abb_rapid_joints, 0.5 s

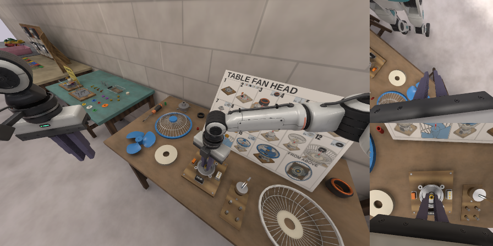R joints 89 30 -108 104 84 -73 -59, 421 -108 55, 0 0 -100, -71 -70 0, 15. L joints 121 67 -112 119 103 -90 65, 381 300 228, 0 0 -100, -25 97 0, 17. Torso joints 393. Base. Camera 153 -3 567, 73 -3 -68, -4 -100 0
T_ROB_R: MoveAbsJ [88.8,29.8,-107.6,104.0,84.2,-72.7,-59.2], vmax, fine, tool0;
T_ROB_R: g_MoveTo 14.7;
T_ROB_L: MoveAbsJ [121.1,66.8,-112.4,119.3,103.4,-89.8,64.5], vmax, fine, tool0;
T_ROB_L: g_MoveTo 16.8;
Set_torso [392.7];
Set_base [0.0,0.0,0.0];

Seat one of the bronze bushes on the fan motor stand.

T_ROB_R: MoveAbsJ [86.7,29.3,-108.4,102.8,82.2,-71.2,-59.2], vmax, fine, tool0;
T_ROB_R: g_MoveTo 0.0;
T_ROB_L: MoveAbsJ [121.0,66.7,-112.4,119.2,103.5,-89.8,64.5], vmax, fine, tool0;
